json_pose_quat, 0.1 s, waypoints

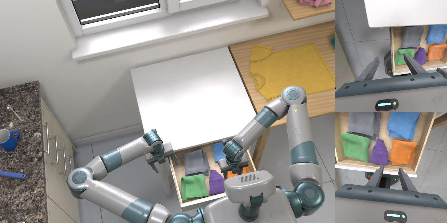R 341 -63 825, -6 -2 -100, 0 -100 2, 55. L 459 234 861, -6 -14 -99, 9 -99 13, 91. Base. Camera -274 254 2536, 52 -5 -85, -22 -97 -8
{"right": {"position": [0.341, -0.063, 0.825], "rotation": [0.012, 0.999, 0.000, -0.030], "gripper": 0.055}, "left": {"position": [0.459, 0.234, 0.861], "rotation": [0.069, 0.996, 0.045, -0.034], "gripper": 0.091}, "base": [0.000, 0.000, 0.000]}

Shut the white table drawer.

{"right": {"position": [0.309, -0.025, 0.805], "rotation": [0.014, 1.000, 0.001, -0.027]}, "base": [0.001, 0.000, 0.000]}
